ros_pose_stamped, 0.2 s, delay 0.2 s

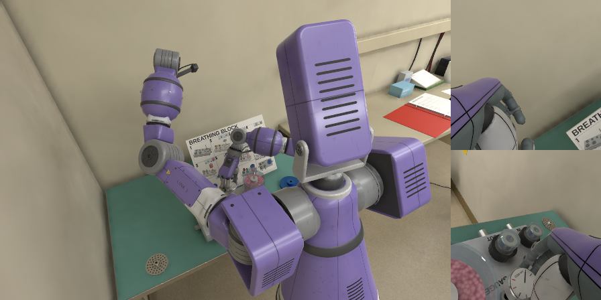R 447 37 121, 0 -1 -100, -47 88 -1, 37, tips 15 20 124, 24 74 126, 5 72 125, -10 43 56. L 598 175 485, 0 0 -100, -100 1 0, 12, tips 17 -28 106, 17 -66 108, 6 -43 74, -10 -41 66. Base. Camera -256 347 910, 73 -31 -61, -43 -90 -7
right_pose: {position: {x: 0.4466, y: 0.0371, z: 0.1214}, orientation: {x: 0.243, y: -0.970, z: 0.005, w: 0.002}}
right_gripper: {position: 0.0372}
right_thumb: {thumb_x: 0.0148, thumb_y: 0.0205, thumb_z: 0.1241}
right_index: {index_x: 0.0236, index_y: 0.0735, index_z: 0.1256}
right_middle: {middle_x: 0.0054, middle_y: 0.0719, middle_z: 0.1248}
right_ring: {ring_x: -0.0101, ring_y: 0.0431, ring_z: 0.0556}
left_pose: {position: {x: 0.5985, y: 0.1755, z: 0.4847}, orientation: {x: 0.705, y: -0.710, z: 0.003, w: 0.000}}
left_gripper: {position: 0.0123}
left_thumb: {thumb_x: 0.0174, thumb_y: -0.0275, thumb_z: 0.1061}
left_index: {index_x: 0.0172, index_y: -0.0665, index_z: 0.1082}
left_middle: {middle_x: 0.0064, middle_y: -0.0432, middle_z: 0.0741}
left_ring: {ring_x: -0.0100, ring_y: -0.0405, ring_z: 0.0656}
base: {forward: 0.0000, left: 0.0000, turn_left: 0.000}

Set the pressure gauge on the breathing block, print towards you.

right_pose: {position: {x: 0.4473, y: 0.0389, z: 0.0994}, orientation: {x: 0.250, y: -0.968, z: 0.007, w: 0.009}}
right_gripper: {position: 0.0223}
right_thumb: {thumb_x: 0.0187, thumb_y: 0.0578, thumb_z: 0.1102}
right_index: {index_x: 0.0214, index_y: 0.0523, index_z: 0.1196}
right_middle: {middle_x: 0.0052, middle_y: 0.0551, middle_z: 0.1180}
right_ring: {ring_x: -0.0101, ring_y: 0.0424, ring_z: 0.0561}
left_pose: {position: {x: 0.5983, y: 0.1754, z: 0.4849}, orientation: {x: 0.705, y: -0.710, z: 0.003, w: 0.000}}
left_thumb: {thumb_x: 0.0171, thumb_y: -0.0270, thumb_z: 0.1065}
left_index: {index_x: 0.0177, index_y: -0.0658, index_z: 0.1081}
left_middle: {middle_x: 0.0064, middle_y: -0.0433, middle_z: 0.0743}
left_ring: {ring_x: -0.0100, ring_y: -0.0404, ring_z: 0.0651}
